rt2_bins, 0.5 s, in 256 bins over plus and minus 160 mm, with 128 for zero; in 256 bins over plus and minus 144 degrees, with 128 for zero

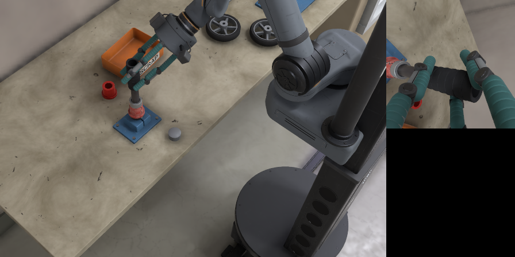R 454 361 1006, 29 75 -60, -27 66 70, 46. Base. Camera -220 959 2064, 35 -46 -82, -76 -65 4

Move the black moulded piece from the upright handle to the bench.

0 107 87 153 127 128 133 185 128 128 128
